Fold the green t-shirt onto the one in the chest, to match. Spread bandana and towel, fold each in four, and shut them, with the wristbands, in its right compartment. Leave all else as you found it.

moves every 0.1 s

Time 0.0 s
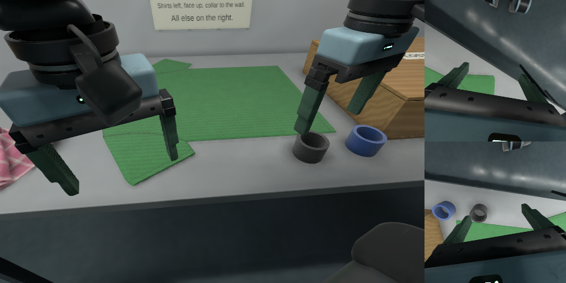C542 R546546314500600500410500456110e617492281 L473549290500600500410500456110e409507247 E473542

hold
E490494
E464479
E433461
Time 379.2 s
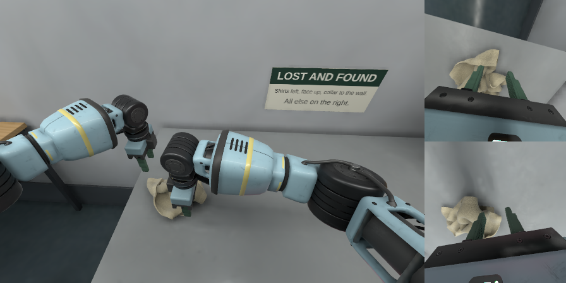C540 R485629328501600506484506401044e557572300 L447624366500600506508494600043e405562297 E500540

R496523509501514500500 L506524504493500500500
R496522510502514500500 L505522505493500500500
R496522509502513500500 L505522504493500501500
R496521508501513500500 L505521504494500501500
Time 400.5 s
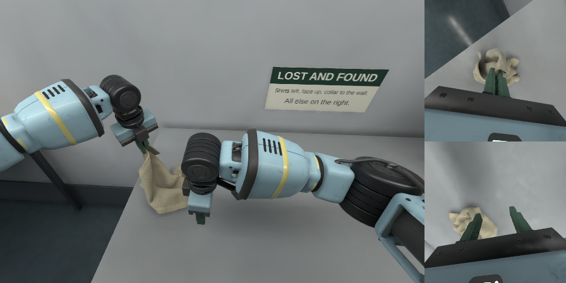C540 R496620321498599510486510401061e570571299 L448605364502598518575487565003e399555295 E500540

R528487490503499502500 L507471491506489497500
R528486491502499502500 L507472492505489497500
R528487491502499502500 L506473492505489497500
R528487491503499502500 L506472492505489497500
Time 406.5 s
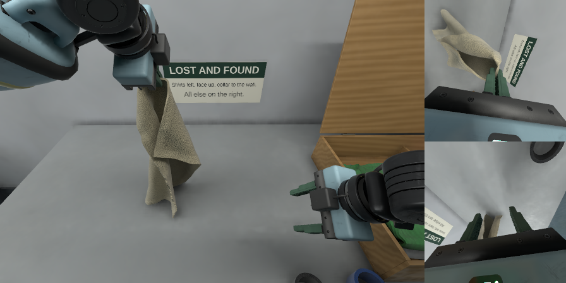C540 R545596306467587538490537407061e633560260 L473541346501574567502433574003e400528294 E500540

B498489499
B499492499
hold
hold
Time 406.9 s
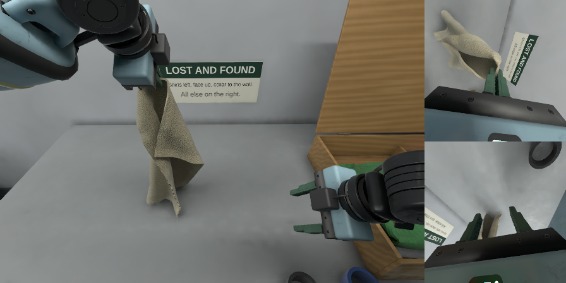C540 R545596306467587538490537407061e634560260 L473541346501574567502433574003e401528294 E500540

hold
hold
hold
hold
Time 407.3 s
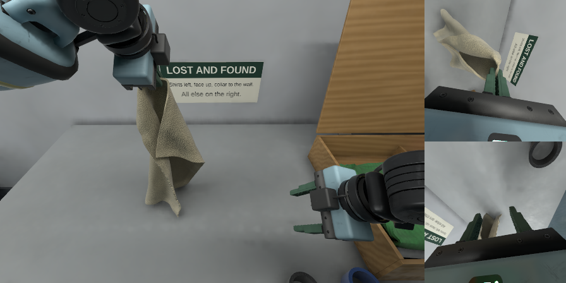C540 R545596306467587538490537407061e634560259 L473541346501574567502433574003e401528294 E500540

hold
hold
hold
hold
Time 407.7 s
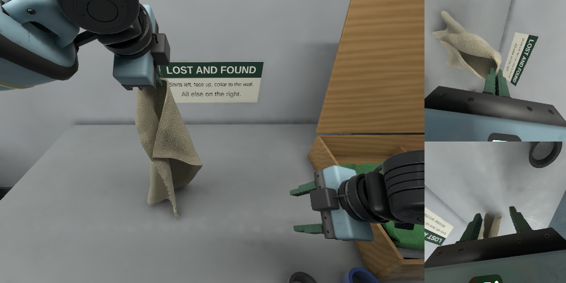C540 R545596306467587538490537407061e634560259 L473541346501574567502433574003e401528294 E500540

hold
hold
hold
hold
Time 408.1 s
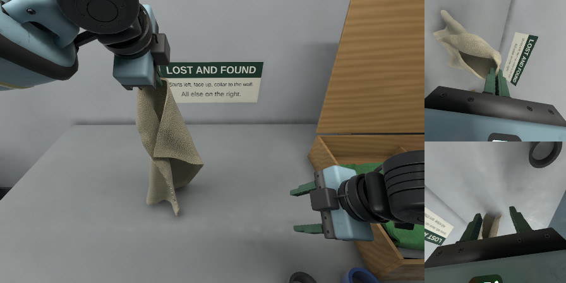C540 R545596306467587538490537407061e634560259 L473541346501574567502433574003e401528294 E500540

hold
hold
hold
hold
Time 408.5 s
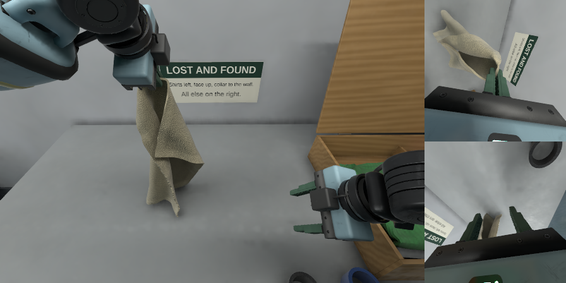C540 R545596306467587538490537407061e634560259 L473541346501574567502433574003e401528294 E500540

hold
hold
hold
hold
hold
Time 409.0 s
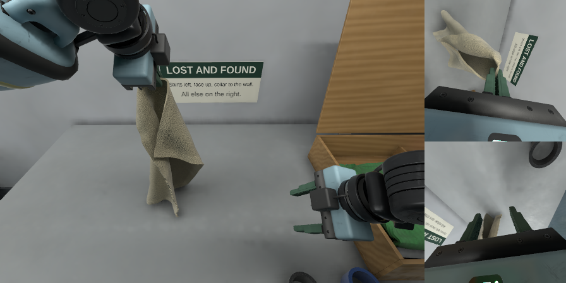C540 R545596306467587538490537407061e634560259 L473541346501574567502433574003e401528294 E500540

hold
hold
hold
hold
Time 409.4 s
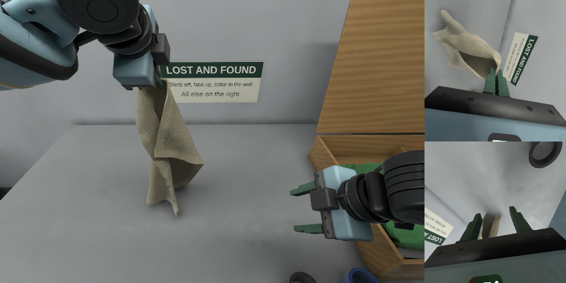C540 R545596306467587538490537407061e634560259 L473541346501574567502433574003e401528294 E500540

hold
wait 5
L500496503500495496500
L501493507500490491500
L502491508499488490500
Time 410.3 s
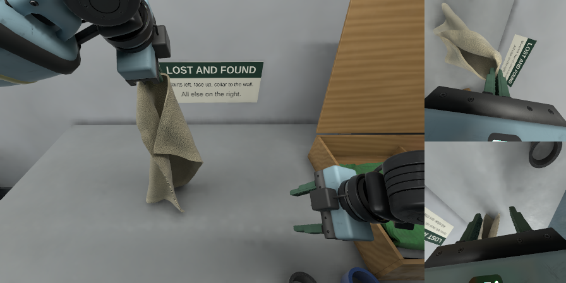C540 R545596306467587538490537407061e634560259 L473539347501574567492434574003e402528295 E500540

L502491508499488490500
L502491507500488490500
L501492507500488490500
L501491508500488490500
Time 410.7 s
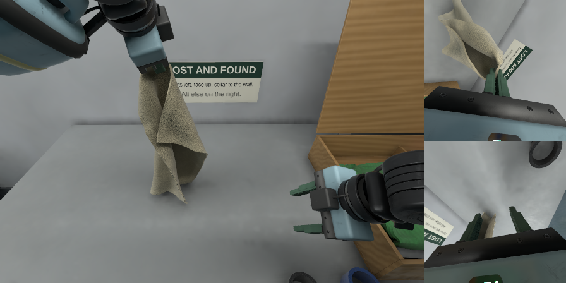C540 R545596306467587538490537407061e634560259 L474535351500575566466438571003e406527296 E500540

L501491508500488490500
L501491507499488490500
L502491507499489490500
L502491508500489490500
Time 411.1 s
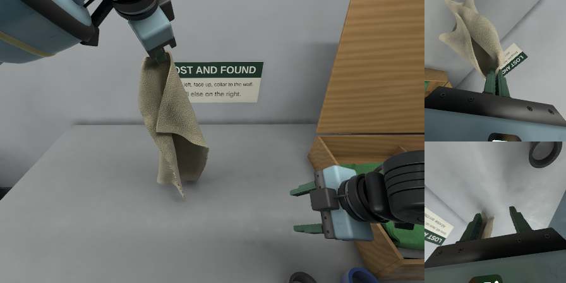C540 R545596306467587538490537407061e634560259 L474531354500576564445446564003e409526297 E500540

L501492508500488490500
L501495508500488490500
L501497508500488490500
L501499508500488490500
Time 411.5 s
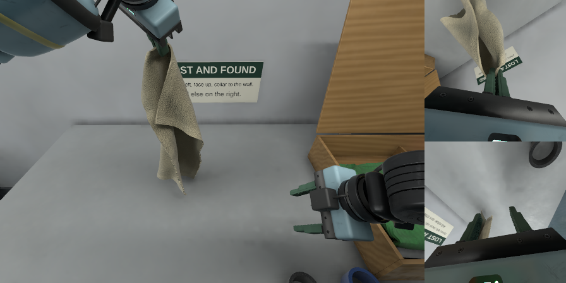C540 R545596306467587538490537407061e634560259 L475529358500577564428455554003e412526298 E500540

L501498509501488490500
L501498509501488490500
L501498508500488490500e505498501
L502499508500488490500
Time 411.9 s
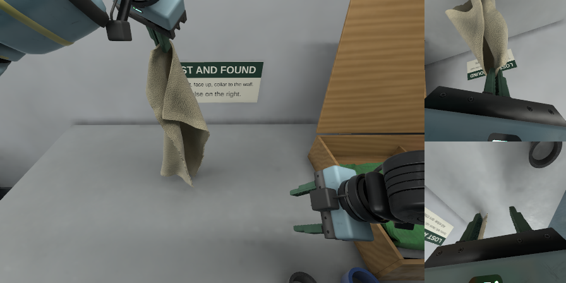C540 R545596306467587538490537407061e634560259 L475528362500577564412469537003e415526299 E500540

L502498508501488490500
L501499509501488490500
L501499509500488490500
L501499508500488490500
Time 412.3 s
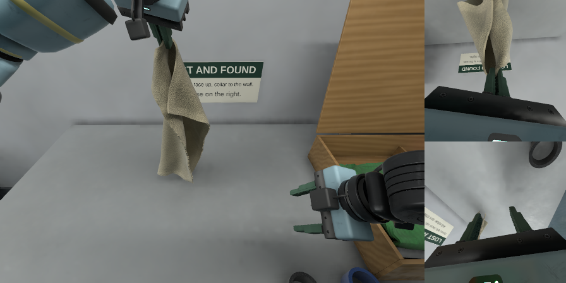C540 R545596306467587538490537407061e634560259 L476528365500577564404481522003e418527300 E500540

L502498508500488490500
L501498508500488490500
L501498509501488490500
L501499509501488490500
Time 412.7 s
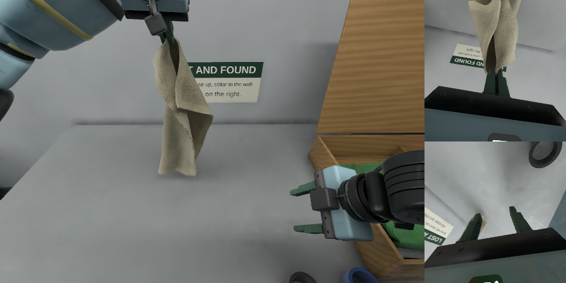C540 R545596306467587538490537407061e634560259 L477527369500577564400496504003e421527300 E500540

L501499508500489491500
L501499505500493494500
L501499501
hold
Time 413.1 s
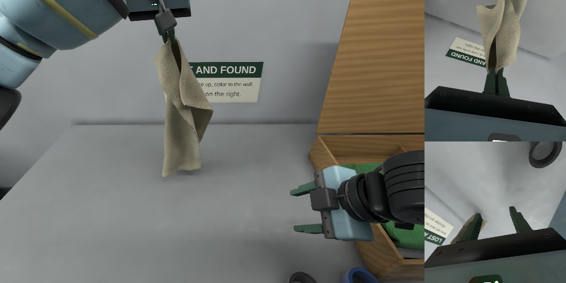C540 R545596306467587538490537407061e634560259 L477527371500577564400506493003e423528301 E500540

hold
hold
hold
hold
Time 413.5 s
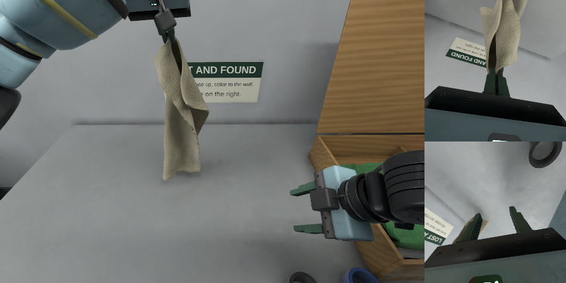C540 R545596306467587538490537407061e634560259 L477527371500577564400506493003e423528301 E500540

hold
hold
hold
hold
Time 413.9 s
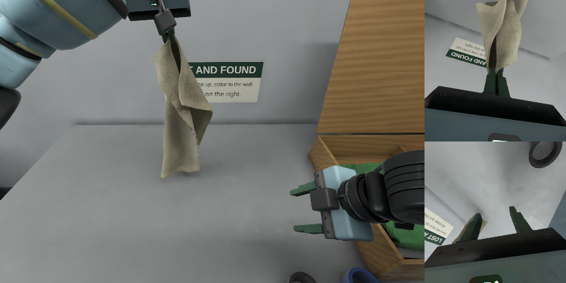C540 R545596306467587538490537407061e634560259 L477527371500577564400505493003e423528301 E500540

hold
hold
hold
hold
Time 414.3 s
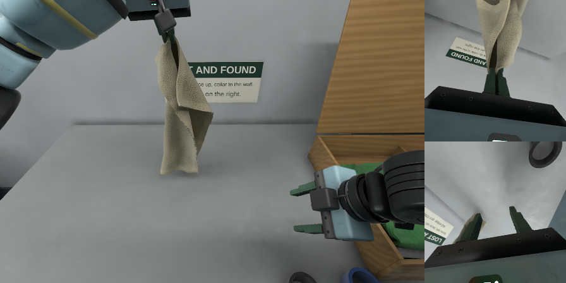C540 R545596306467587538490537407061e634560259 L477527371500577564400505493003e423528301 E500540

hold
hold
hold
hold
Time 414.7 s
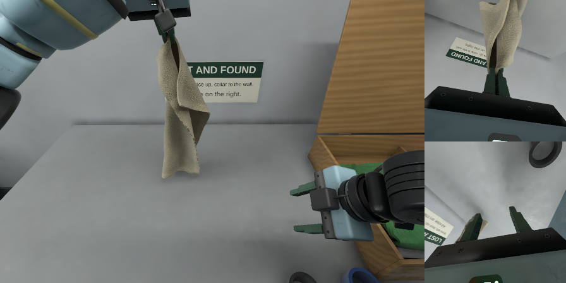C540 R545596306467587538490537407061e634560259 L477527371500577564400505493003e423528301 E500540

hold
hold
hold
hold
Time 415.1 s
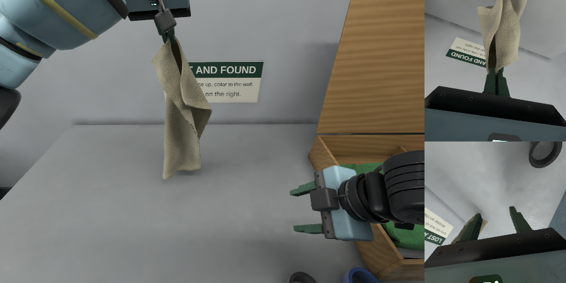C540 R545596306467587538490537407061e634560259 L477527371500577564400505493003e423528301 E500540

hold
hold
hold
hold
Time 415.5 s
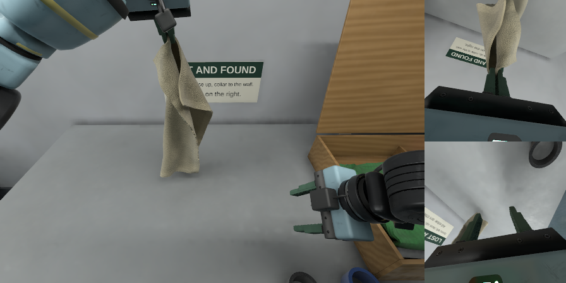C540 R545596306467587538490537407061e634560259 L477527371500577564400505493003e423528301 E500540

hold
hold
hold
hold
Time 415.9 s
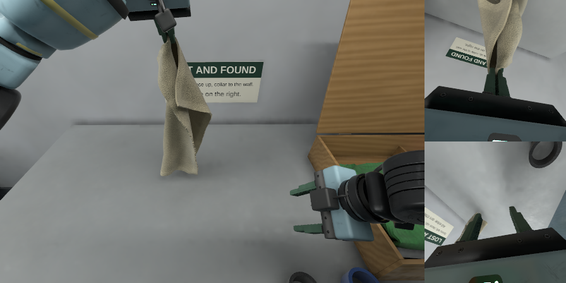C540 R545596306467587538490537407061e634560259 L477527371500577564400505493003e423528301 E500540

hold
hold
hold
hold
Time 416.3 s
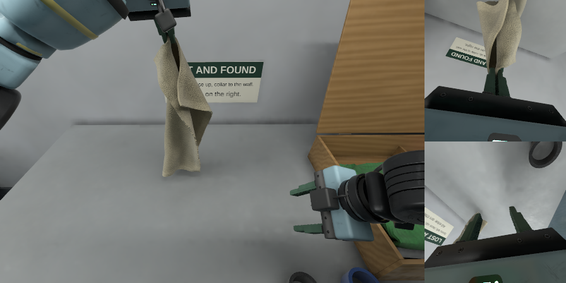C540 R545596306467587538490537407061e634560259 L477527371500577564400505493003e423528301 E500540

hold
hold
hold
hold
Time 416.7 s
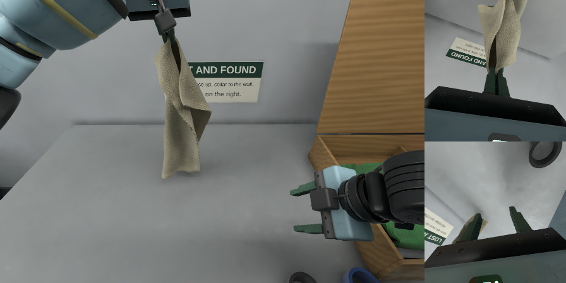C540 R545596306467587538490537407061e634560259 L477527371500577564400505493003e423528301 E500540

hold
hold
hold
hold
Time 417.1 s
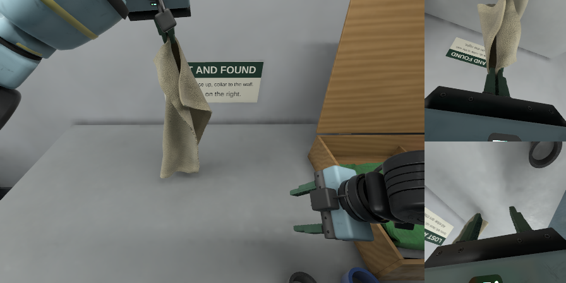C540 R545596306467587538490537407061e634560259 L477527371500577564400505493003e423528301 E500540

hold
hold
hold
hold
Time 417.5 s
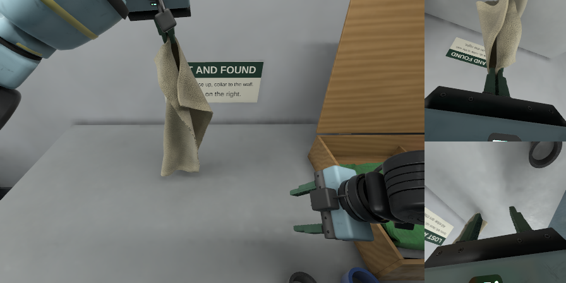C540 R545596306467587538490537407061e634560259 L477527371500577564400505493003e423528301 E500540

hold
hold
hold
hold
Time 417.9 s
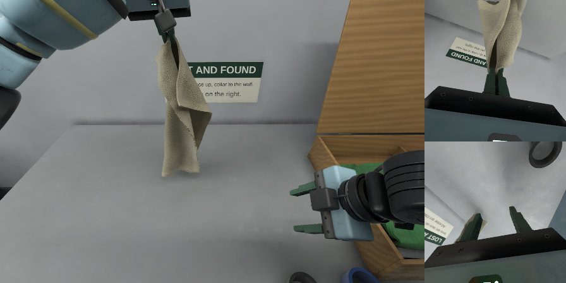C540 R545596306467587538490537407061e634560259 L477527371500577564400505493003e423528301 E500540

hold
hold
hold
hold
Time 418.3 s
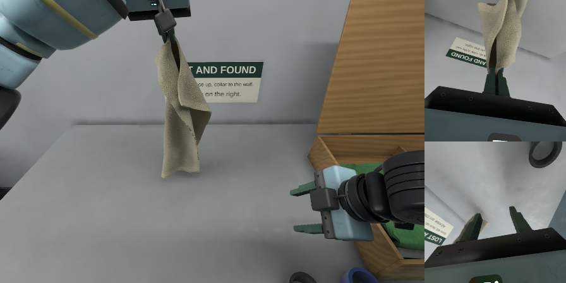C540 R545596306467587538490537407061e634560259 L477527371500577564400505493003e423528301 E500540

hold
hold
hold
hold
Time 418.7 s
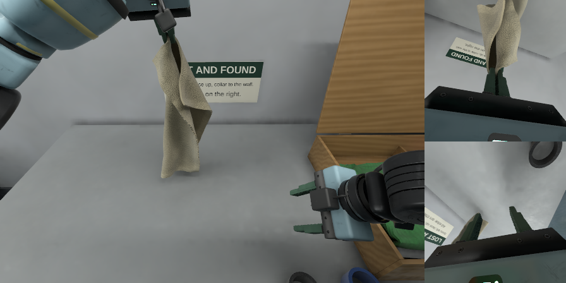C540 R545596306467587538490537407061e634560259 L477527371500577564400505493003e423528301 E500540

hold
hold
hold
hold
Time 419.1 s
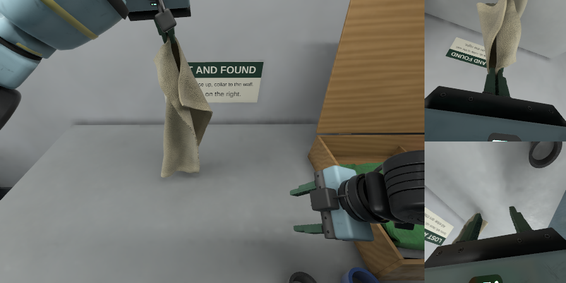C540 R545596306467587538490537407061e634560259 L477527371500577564400505493003e423528301 E500540

hold
hold
hold
hold
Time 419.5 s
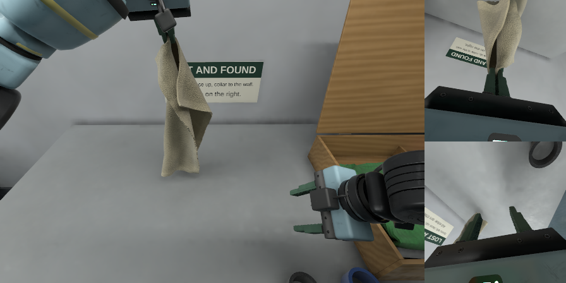C540 R545596306467587538490537407061e634560259 L477527371500577564400505493003e423528301 E500540

hold
hold
hold
hold
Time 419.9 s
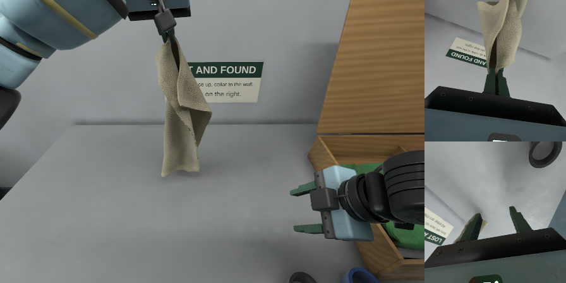C540 R545596306467587538490537407061e634560259 L477527371500577564400505493003e423528301 E500540

hold
hold
hold
hold
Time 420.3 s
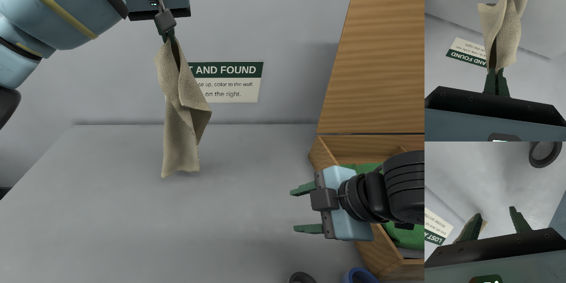C540 R545596306467587538490537407061e634560259 L477527371500577564400505493003e423528301 E500540

hold
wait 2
R498499502500501500489
R488493510502506502500
R476486518503511504500
